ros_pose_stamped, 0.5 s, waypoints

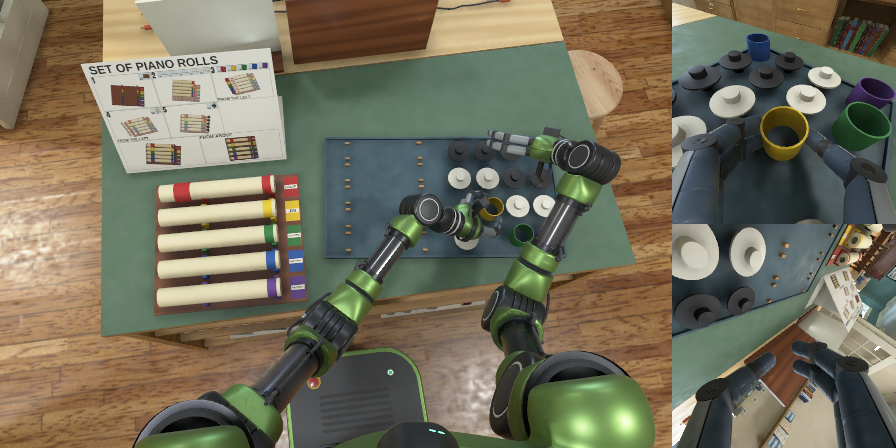R 640 -383 161, 54 73 -43, -34 65 68, 17, tips 0 -18 145, 12 17 147, -12 16 147. L 506 -375 36, 37 -75 -56, -90 -44 0, 42, tips 0 30 145, 12 -30 147, -12 -29 147. Base. Camera 159 47 1194, 30 -3 -95, -12 -99 0
right_pose: {position: {x: 0.6403, y: -0.3826, z: 0.1613}, orientation: {x: -0.038, y: 0.845, z: 0.415, w: 0.336}}
right_gripper: {position: 0.0172}
right_thumb: {thumb_x: 0.0000, thumb_y: -0.0177, thumb_z: 0.1453}
right_index: {index_x: 0.0115, index_y: 0.0168, index_z: 0.1468}
right_middle: {middle_x: -0.0115, middle_y: 0.0164, middle_z: 0.1465}
left_pose: {position: {x: 0.5060, y: -0.3750, z: 0.0361}, orientation: {x: 0.748, y: -0.468, z: 0.400, w: 0.249}}
left_gripper: {position: 0.0424}
left_thumb: {thumb_x: 0.0000, thumb_y: 0.0299, thumb_z: 0.1452}
left_index: {index_x: 0.0115, index_y: -0.0304, index_z: 0.1467}
left_middle: {middle_x: -0.0115, middle_y: -0.0288, middle_z: 0.1465}
base: {forward: 0.0000, left: 0.0000, turn_left: 0.000}

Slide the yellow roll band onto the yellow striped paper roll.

right_pose: {position: {x: 0.6404, y: -0.3825, z: 0.1613}, orientation: {x: -0.038, y: 0.845, z: 0.415, w: 0.336}}
right_gripper: {position: 0.0173}
right_thumb: {thumb_x: 0.0000, thumb_y: -0.0173, thumb_z: 0.1459}
right_index: {index_x: 0.0115, index_y: 0.0167, index_z: 0.1468}
right_middle: {middle_x: -0.0115, middle_y: 0.0167, middle_z: 0.1466}
left_pose: {position: {x: 0.5197, y: -0.3546, z: 0.1083}, orientation: {x: 0.778, y: -0.442, z: 0.370, w: 0.247}}
left_gripper: {position: 0.0271}
left_thumb: {thumb_x: 0.0000, thumb_y: 0.0185, thumb_z: 0.1424}
left_index: {index_x: 0.0115, index_y: -0.0204, index_z: 0.1447}
left_middle: {middle_x: -0.0115, middle_y: -0.0210, middle_z: 0.1447}
base: {forward: 0.0000, left: -0.0001, turn_left: 0.000}
